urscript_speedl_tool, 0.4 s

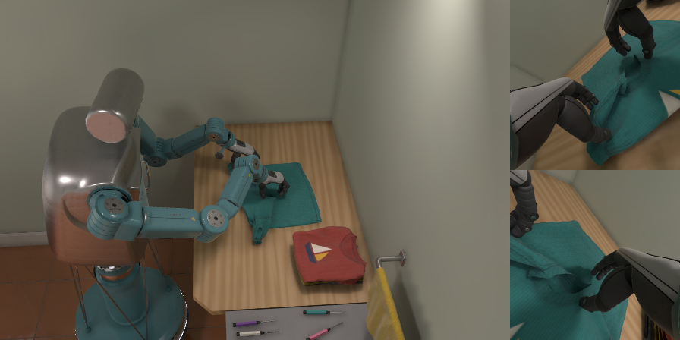R 85 1410 1291, 0 100 0, 93 0 37, 49, tips 15 15 124, 21 79 125, 4 79 125. L -19 1403 1421, 0 100 0, -98 0 -22, 53, tips 15 -13 124, 21 -81 125, 4 -81 125. Base. Camera 2220, 1 71 71, 100 -2 0

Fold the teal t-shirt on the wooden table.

speedl(in_tool([-0.025, -0.008, 0.010, -0.01, 0.00, 0.33]), a=5) # right
rq_move(124) # right
set_thumb([0.000, 0.000, 0.000]) # right
set_index([0.000, 0.000, 0.000]) # right
set_middle([0.000, 0.000, 0.000]) # right
speedl(in_tool([0.000, 0.000, 0.014, 0.00, 0.00, 0.00]), a=5) # left
rq_move(114) # left
set_thumb([0.000, 0.000, 0.000]) # left
set_index([0.000, 0.000, 0.000]) # left
set_middle([0.000, 0.000, 0.000]) # left
set_base([0.000, 0.000, 0.000])
